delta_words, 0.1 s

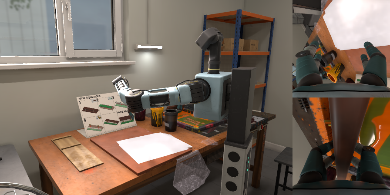R 263 519 1898, -39 91 16, 57 37 -74, 11, tips 19 -11 130, 19 16 131, -19 15 130, -19 -12 130. L -36 358 1274, 57 82 3, -82 57 -5, 108, tips 18 62 131, 19 -62 131, -19 -62 131, -19 62 131. Base. Camera 574, 0 21 98, 100 0 0

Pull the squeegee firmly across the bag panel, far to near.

R left 1 down 11 tipnear 3 tipright 2 close 11t500529483i500455464m500457463r500540470 L right 0 tipaway 0t500500500i500500500m500500500r500500501 B500500500
